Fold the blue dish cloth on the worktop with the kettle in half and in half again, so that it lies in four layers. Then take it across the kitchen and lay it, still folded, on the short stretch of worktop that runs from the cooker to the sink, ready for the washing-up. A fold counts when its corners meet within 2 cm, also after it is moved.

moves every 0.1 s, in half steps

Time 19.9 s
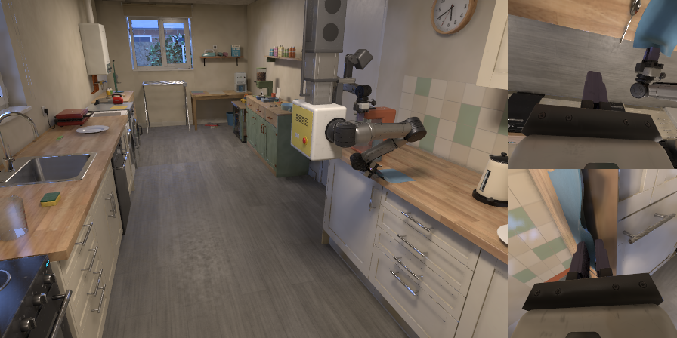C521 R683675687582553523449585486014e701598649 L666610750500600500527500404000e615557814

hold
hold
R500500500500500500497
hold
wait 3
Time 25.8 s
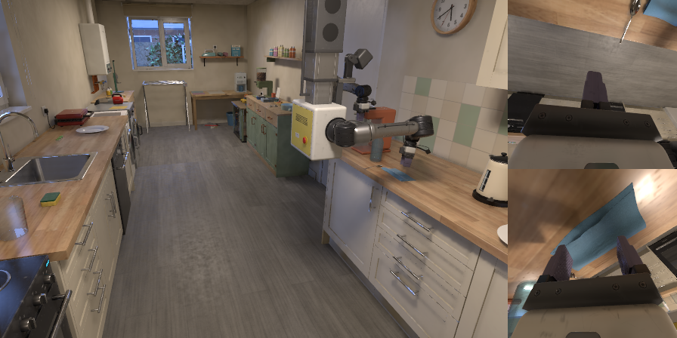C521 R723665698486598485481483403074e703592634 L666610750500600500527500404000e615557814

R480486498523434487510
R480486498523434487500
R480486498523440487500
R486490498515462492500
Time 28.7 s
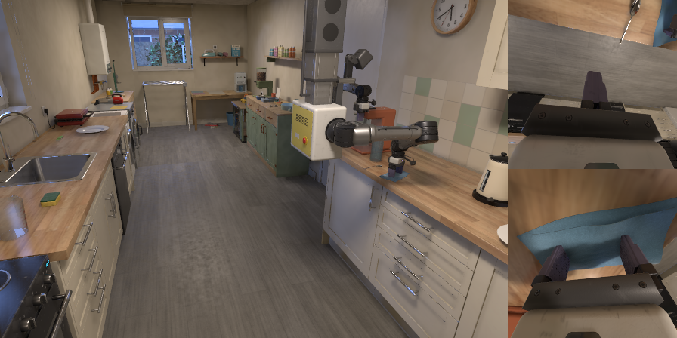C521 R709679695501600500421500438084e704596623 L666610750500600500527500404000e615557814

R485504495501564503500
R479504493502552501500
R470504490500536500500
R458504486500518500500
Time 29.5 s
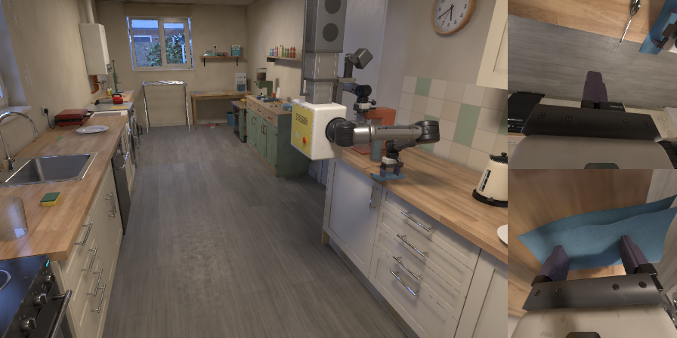C521 R700679692500600500404500473084e704594620 L666610750500600500527500404000e615556814

hold
hold
R496472499
R494440498500500500497
R485424495503500492500
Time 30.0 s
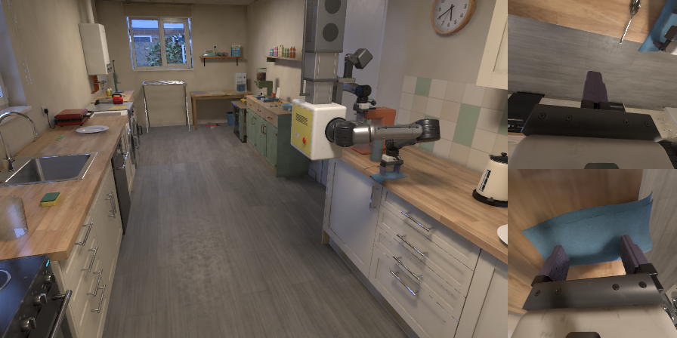C521 R699675692500600500404500473084e703591619 L665610750500600500527500404000e615556814

R468434489504500482493
R438462484508500469500
R415488478510500457492
R403504474512500451500
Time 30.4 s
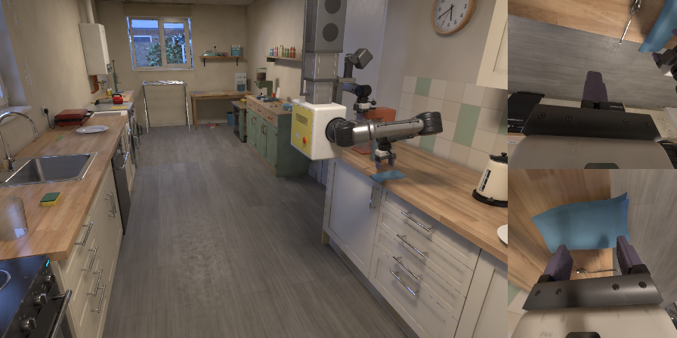C521 R688664689521598505406521473071e702583617 L666610750500600500527500404000e615556814

R407508476514500450500e506518559
R432520482516500446500e507548580
R461534491517500440500e505574599
R482546498518502439500e499594605 Le501498498
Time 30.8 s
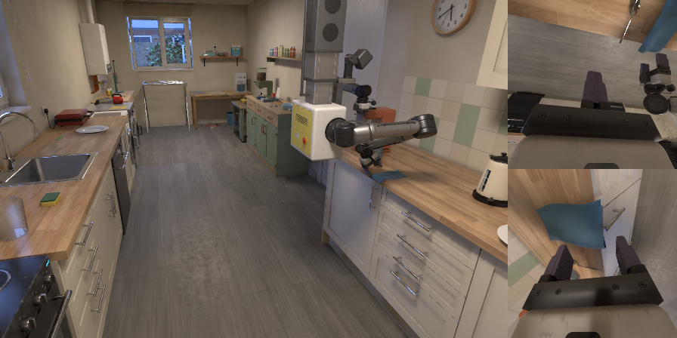C521 R674667685551585514419553476071e703592632 L666610750500600500527500404000e615557814

R492548499517500440500
R508544503514500450500
R521538507509500465500e487544553
R539530511504500480500e492506531
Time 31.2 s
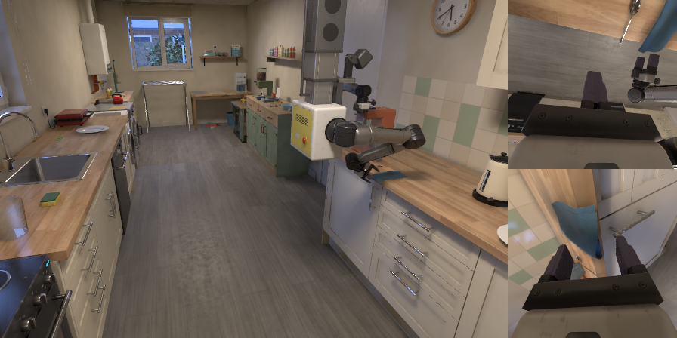C521 R674678685580556523446583485071e701608648 L665610750500600500527500404000e615556814

R546524513e501480511
R551520512e501472503
R547518511e503474499
R531512508e501480503
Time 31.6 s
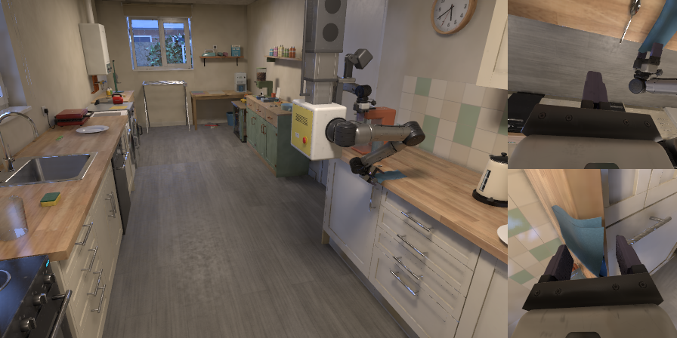C521 R684682688582553523449585486071e701604650 L666610750500600500527500404000e615556814

Re501494498
hold
hold
R494488498500500500479
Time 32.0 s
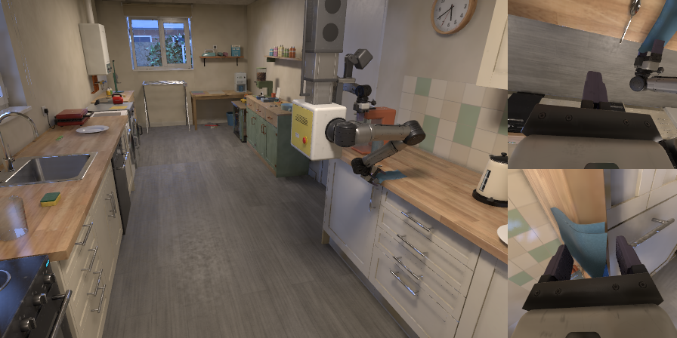C521 R685683688582553523449585485071e701603650 L666610750500600500527500404000e615556814

R489474496500500500463
R487470496
R487474496500500500460
R488476498500500500460
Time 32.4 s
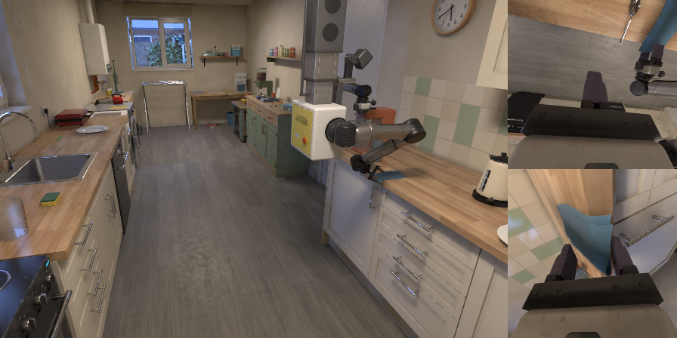C521 R683678687582553523449585485052e701600649 L666610750500600500527500404000e615556814

R492480499500500500463
R504488501e499484502
R514496502
hold
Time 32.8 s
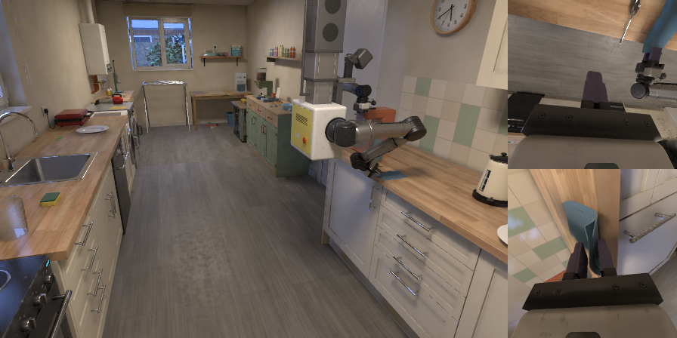C521 R683675688582553523449585485016e701597649 L666610750500600500527500404000e615556814

hold
R500500500
hold
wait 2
R500500500500502500497
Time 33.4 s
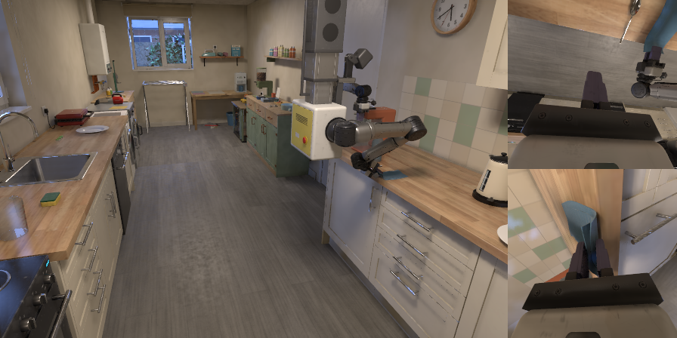C521 R684675688582553523449585485015e701597649 L666610750500600500527500404000e615556814

hold
hold
R500500500500500500497
hold
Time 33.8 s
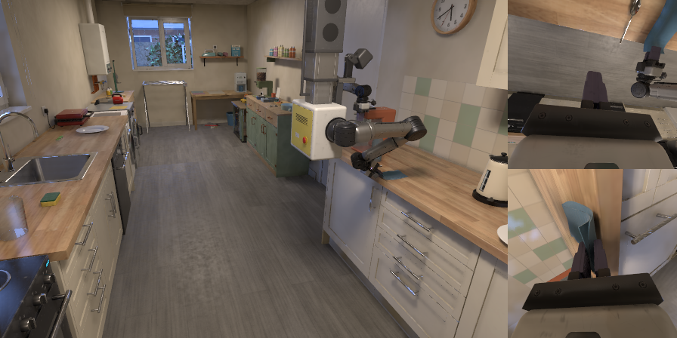C521 R684675688582553522449585486010e701597649 L666610750500600500527500404000e615556814

R500500500500498500497
hold
R500500500500500500497
hold
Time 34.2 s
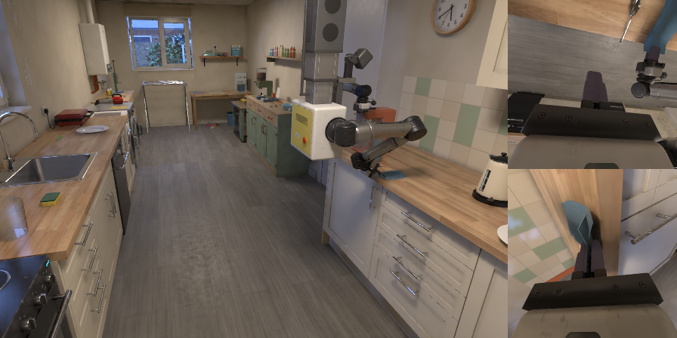C521 R684675688582553523449585485003e701597649 L666610750500600500527500404000e615556814

hold
hold
hold
R508480503493500521507
R515462505486500544500
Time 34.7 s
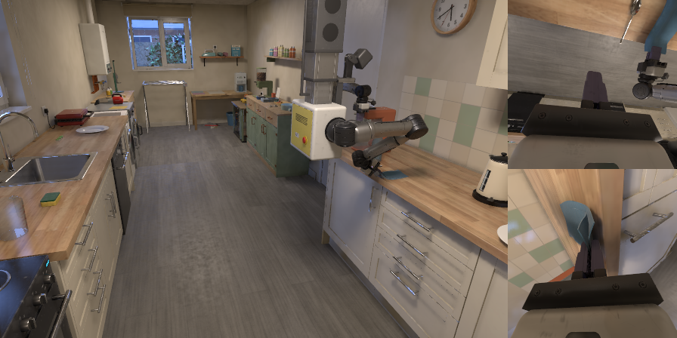C521 R684672688577561521442579483003e701594647 L665610751500600500527500404000e615556814

R522452505482500555500e506408399
R521456507482500555500e500428399
R525464508484500556500e491436419
R530472510484500556500
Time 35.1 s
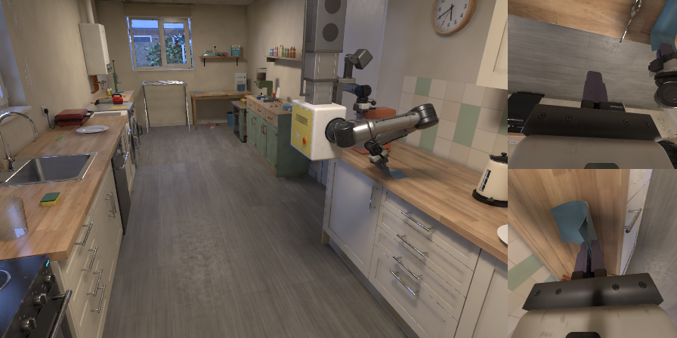C521 R689664689547588511416548475003e701578629 L666610750500600500527500404000e615556814

R534478511484500556500
R536482512482500555500
R537486514482500553500
R540492513482500553500
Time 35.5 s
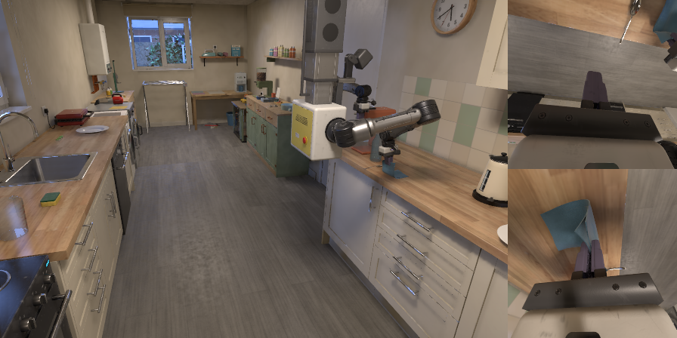C521 R696661692516599500405515471003e700572623 L666610750500600500527500404000e615556814

R547500516484500554500
R557506519483500551500
R561514520484500549500
R558522521484500547500
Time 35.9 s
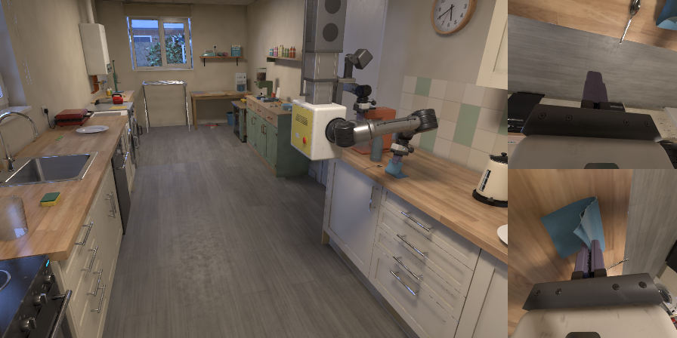C521 R709662696475596487408472473003e702583628 L666610750500600500527500404000e615556814

R553534518487500546500
R547546516486500544500
R538554513486500542500
R530556510487498538500
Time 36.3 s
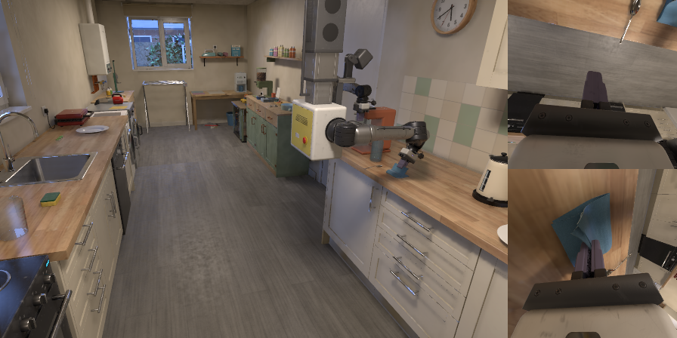C521 R718671699446581478422442477003e702601644 L666610750500600500527500404000e615556814

R520540504492498525500
hold
R503504499498500499500
R501502498
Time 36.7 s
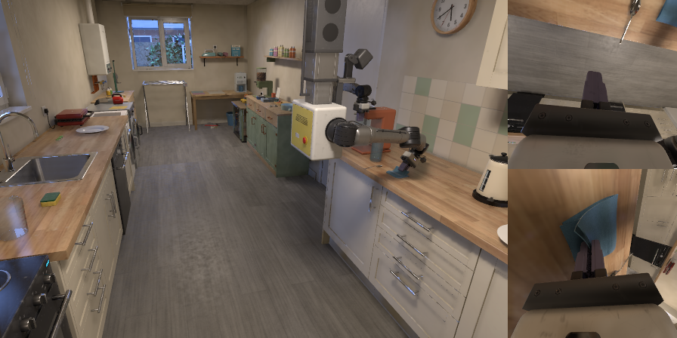C521 R720675700440576476427435478004e700610652 L666610750500600500527500404000e615556814

R500502500
hold
R500500500500500500520
R500498500
R500492500
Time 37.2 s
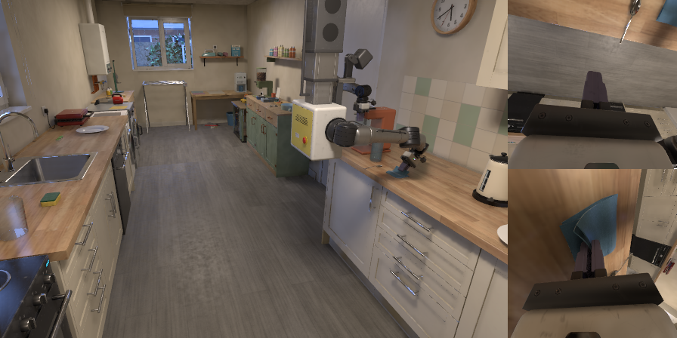C521 R720675700440576476427435478004e700610652 L666610750500600500527500404000e615556814

R500492500
hold
R513494504500500494500
R535486509502500488500
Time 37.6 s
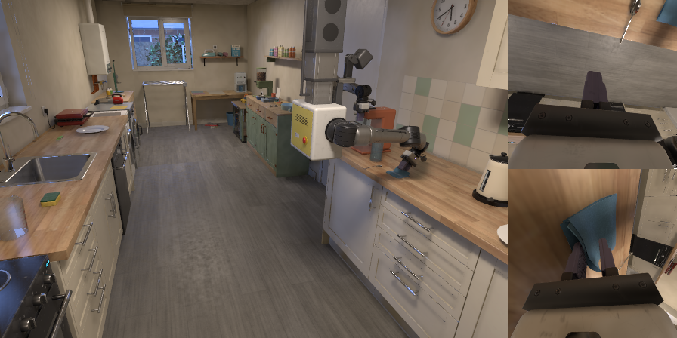C521 R721673700442578476425437478024e700609652 L665610750500600500527500404000e615556814

R544478512507500479500
R537476510510502470504
R516478501513502462500
R495482496516502457500e516420421
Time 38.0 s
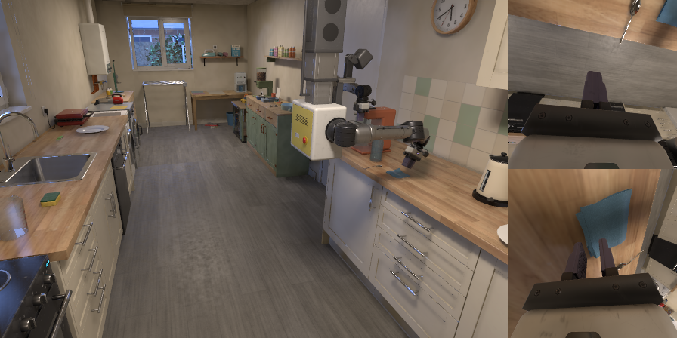C521 R727669702461590483413457474026e701601649 L666610750500600500527500404000e615556814

R479482493519502454506
R470480490522504446500
R464478488523504442500
R471484493517502461500
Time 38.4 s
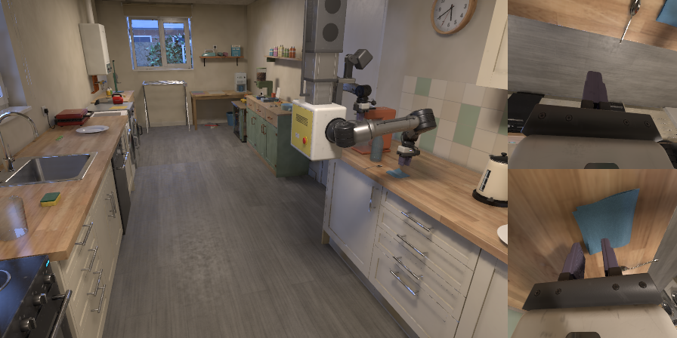C521 R721665699497600498404497473030e702583632 L666610750500600500527500404000e615557814

R486492498509500484500
hold
R500500500
R498504499
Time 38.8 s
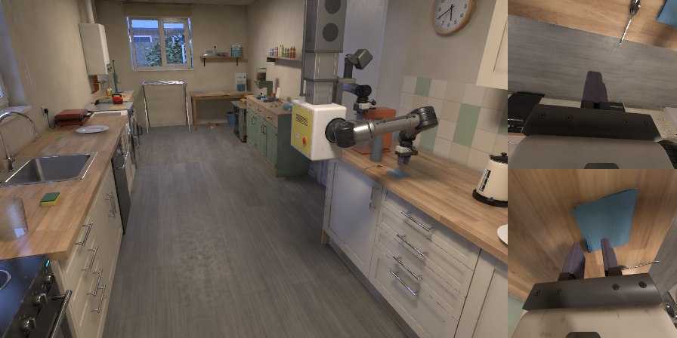C521 R721664699501600500404501473030e702580629 L666610750500600500527500404000e615557814

R496530499
R492558497
R492562497
R496544499
